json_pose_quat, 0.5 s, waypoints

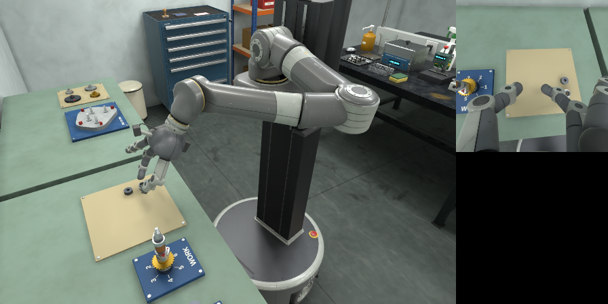R 591 27 996, 54 -20 -82, -31 -95 2, 36, tips 0 -31 175, 30 123 158, 0 29 178, -30 124 158. Base. Camera 848 678 1551, -54 -62 -58, -75 66 -1
{"arm": {"position": [0.591, 0.027, 0.996], "rotation": [0.058, 0.941, -0.147, 0.298], "gripper": 0.036, "thumb": [0.000, -0.031, 0.175], "index": [0.030, 0.123, 0.158], "middle": [0.000, 0.029, 0.178], "ring": [-0.030, 0.124, 0.158]}, "base": [0.000, 0.000, 0.000]}

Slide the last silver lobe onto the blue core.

{"arm": {"position": [0.564, -0.054, 0.949], "rotation": [0.140, 0.863, -0.405, 0.267], "thumb": [0.000, -0.030, 0.175], "index": [0.030, 0.125, 0.157], "ring": [-0.030, 0.125, 0.157]}}
